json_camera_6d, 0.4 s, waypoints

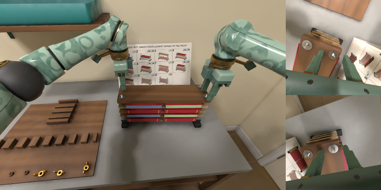R 256 -8 487, 0 75 66, 1 66 -75, 46. L -86 -50 534, 0 75 66, -17 -65 74, 46. Base. Head 0 42. Camera 503, 0 -74 -67
{"right": {"position": [0.256, -0.008, 0.487], "rotation": [1.000, -0.006, 0.005, 0.008, 0.665, -0.747], "gripper": 0.046}, "left": {"position": [-0.086, -0.050, 0.534], "rotation": [-0.985, 0.115, -0.131, -0.174, -0.650, 0.739], "gripper": 0.046}, "base": [0.000, 0.000, 0.000], "head": [0.000, 0.732]}

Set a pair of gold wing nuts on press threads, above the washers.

{"right": {"position": [0.166, -0.005, 0.444], "rotation": [1.000, 0.001, -0.003, -0.003, 0.665, -0.747], "gripper": 0.046}, "left": {"position": [-0.086, -0.013, 0.462], "rotation": [-0.955, -0.197, 0.222, 0.297, -0.630, 0.717], "gripper": 0.046}, "base": [0.000, 0.000, 0.000], "head": [0.001, 0.732]}
